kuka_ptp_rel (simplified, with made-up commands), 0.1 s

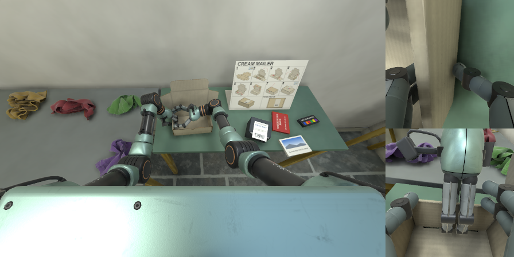R joints 33 -12 42 65 -84 -20, 540 101 100, -11 96 -27, 98 14 12, 79, tips 0 -49 146, 12 48 146, -12 48 147. L joints 23 -5 75 15 -95 -80, 549 122 25, 3 -34 -94, -10 94 -34, 6, tips 0 11 144, 12 -11 146, -12 -11 146. Torso joints 766. Base. Head 0 60. Camera 121 0 711, 50 0 -87, 0 -100 0

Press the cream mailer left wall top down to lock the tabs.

R: PTP_REL {A1 0.12, A2 -0.07, A3 -0.34, A4 -0.01, A5 0.16, A6 -0.17}
R: GRIP(79.7)
L: GRIP(0.1)
